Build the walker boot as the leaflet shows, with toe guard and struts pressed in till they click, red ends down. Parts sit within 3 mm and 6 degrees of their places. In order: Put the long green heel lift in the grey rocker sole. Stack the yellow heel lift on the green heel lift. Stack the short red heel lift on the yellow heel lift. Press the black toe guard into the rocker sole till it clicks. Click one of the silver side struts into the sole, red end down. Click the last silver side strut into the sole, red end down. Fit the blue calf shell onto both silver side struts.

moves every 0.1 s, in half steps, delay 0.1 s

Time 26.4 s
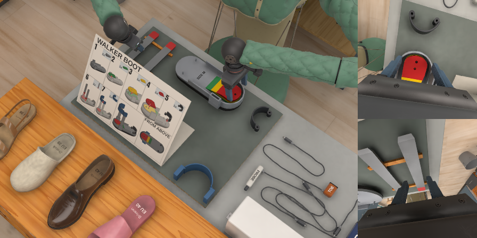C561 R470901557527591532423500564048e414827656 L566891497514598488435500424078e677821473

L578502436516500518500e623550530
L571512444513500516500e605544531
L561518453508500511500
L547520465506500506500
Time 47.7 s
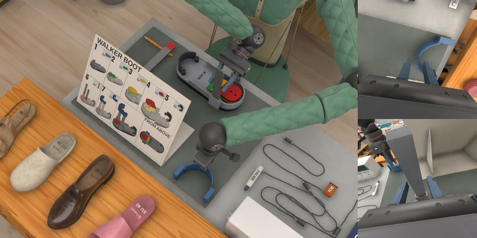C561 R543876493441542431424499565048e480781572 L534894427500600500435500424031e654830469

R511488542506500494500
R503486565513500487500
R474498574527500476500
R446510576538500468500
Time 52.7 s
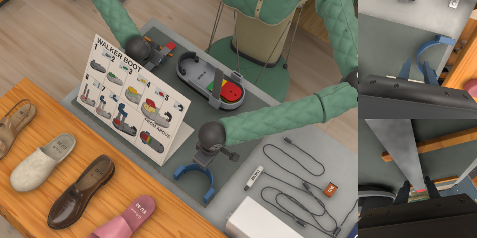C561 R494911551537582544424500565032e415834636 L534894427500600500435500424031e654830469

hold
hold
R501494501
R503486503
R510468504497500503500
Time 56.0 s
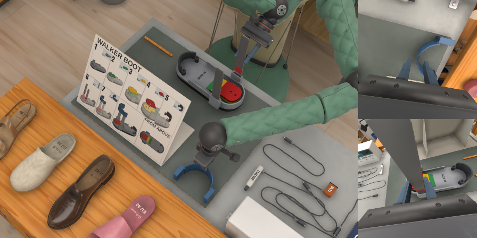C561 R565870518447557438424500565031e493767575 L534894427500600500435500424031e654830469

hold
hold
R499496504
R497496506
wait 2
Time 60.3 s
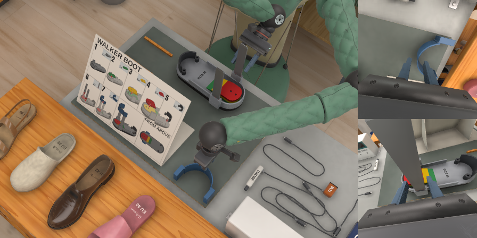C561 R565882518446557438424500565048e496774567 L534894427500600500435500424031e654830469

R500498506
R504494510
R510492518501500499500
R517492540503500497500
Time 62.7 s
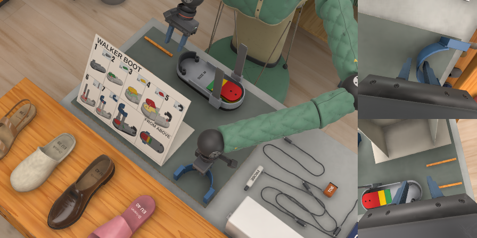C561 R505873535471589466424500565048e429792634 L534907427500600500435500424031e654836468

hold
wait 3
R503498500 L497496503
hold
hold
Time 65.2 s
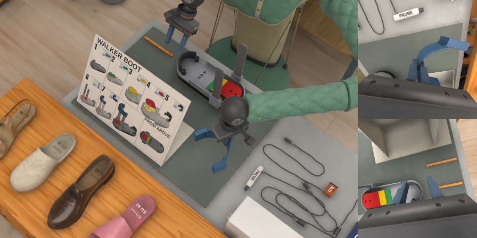C561 R505873534470589466424500565048e430792634 L551879443500600500408500461006e673826472

L552422550500550500500e541486513
L549420552501552499500e538484513
L545422557501550499500e533484513
L538422558501550499500e525484511
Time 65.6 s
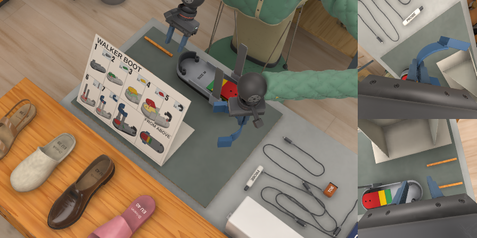C561 R506873534470589466424500565048e430792633 L563863454500600500400500498006e685822475

L532424561501550499500e518484510
L525424571500552500500e514484508
L520430579500552500500e507484507
L511440585501548499500e497486503
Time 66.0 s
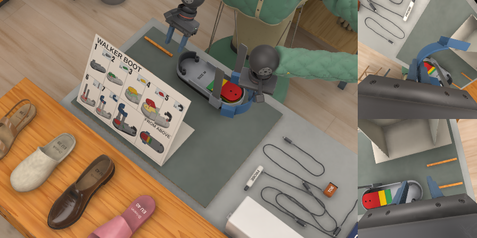C561 R505873534470589466424500565048e430792633 L569848468500600500406500535006e692817479

L500450591503544500500e486484500
L491462591503538500500e479482499
L487476583501526499500
L487488566500514500500
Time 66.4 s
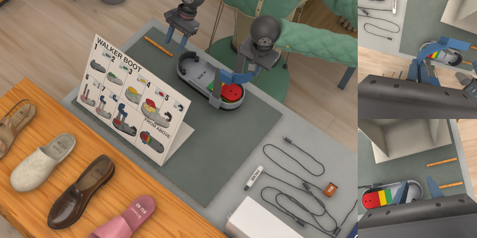C561 R505873534470589466424500565048e430792633 L569839486500600500421500562006e692813480

L489496551500508500500
L493502533
L497502517
L500500508
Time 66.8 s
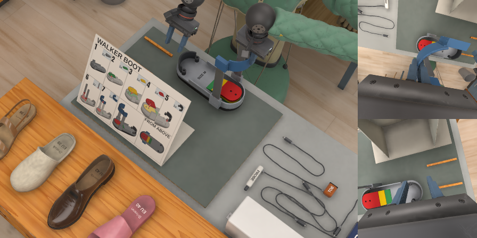C561 R505873534470589466424500565048e430792633 L567839495501600500425500566006e689811480

hold
L500496503
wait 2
L500498503
L500502506
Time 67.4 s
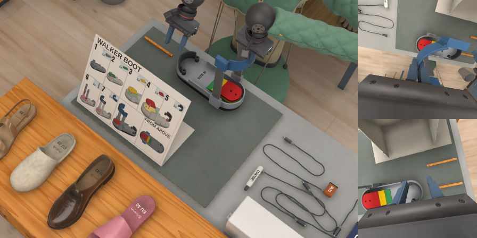C561 R505873534470589466424500565048e430792633 L567839495501600500425500566006e689811479

L500508506
L500514506
L501518504500498503500
L500520503e500510497
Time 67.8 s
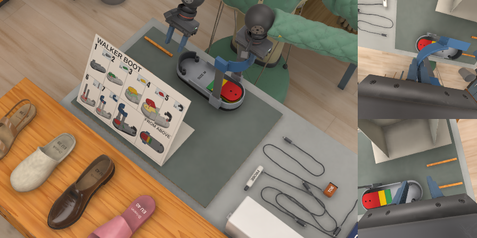C561 R505873534470589466424500565048e430792633 L567842496501600500425500566006e689812479

L500520503500500500500
L500520503
L499520504
L500520503
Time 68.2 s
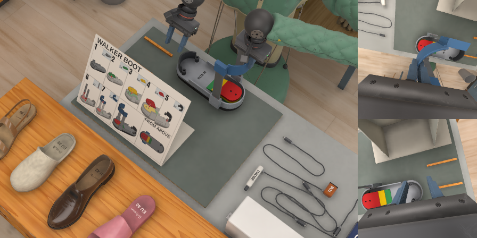C561 R505873534470589466424500565048e430792633 L567847496500600500424500566006e690814479

L500518503
L500516503
L500508503
L500502503
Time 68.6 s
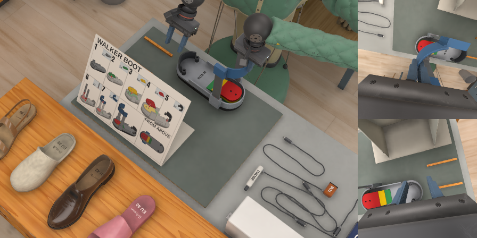C561 R505873534470589466424500565048e430792633 L567851496500600500424500566006e690816478

hold
hold
L500498503500500500515
hold
hold
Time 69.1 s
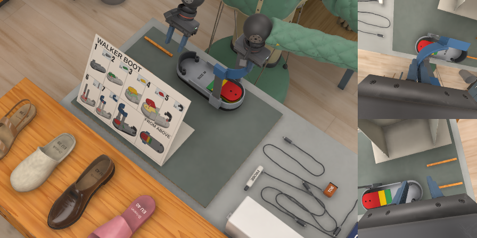C561 R505873534470589466424500565048e430792633 L567852496500600500424500566006e690817478

hold
L500496503
L500490503
L500478503
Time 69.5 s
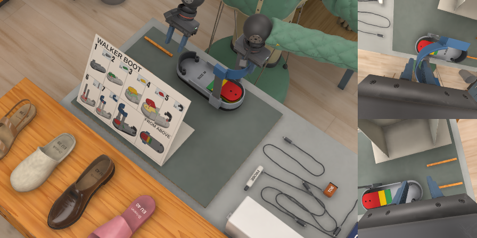C561 R505873534470589466424500565048e430792633 L567852496500600501424500565021e690817478

L500458503e490484501
L499438504e487474504
L499426504e484472504
L500424503e484474504
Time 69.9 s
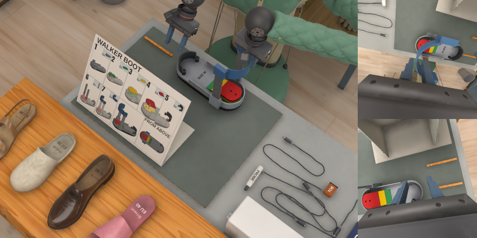C561 R505873534470589466424500565048e430792633 L567842496500600500424500565021e690813479

L500426503e484474504
L500432503e484476504
L500446503
L500462503
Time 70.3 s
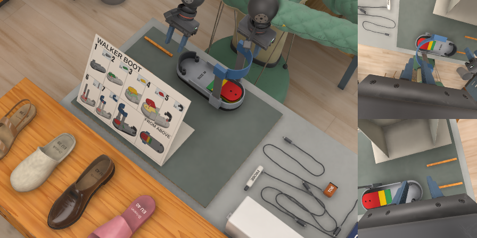C561 R505873534470589466424500565048e430792633 L567827496500600500424500566021e688806481

L500478503
L501488501
L501494501
hold
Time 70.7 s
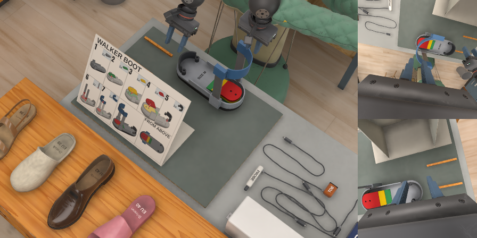C561 R505873534470589466424500565048e430792633 L567823496500600501424500566021e687804481

hold
hold
hold
hold
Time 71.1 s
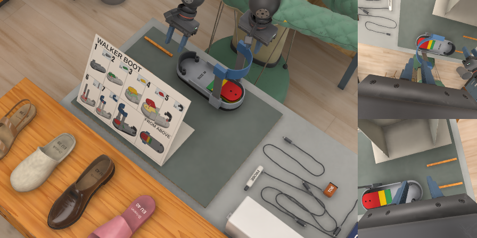C561 R505873534470589466424500565048e430792633 L567823496500600500424500566021e687804481

hold
hold
hold
hold
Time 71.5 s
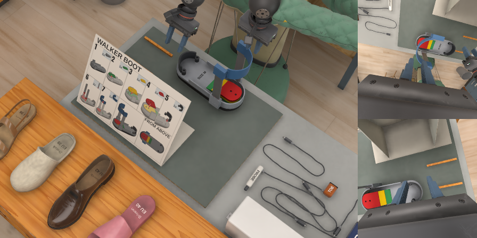C561 R505873534470589466424500565048e430792633 L567823496500600500424500566021e687804481

done
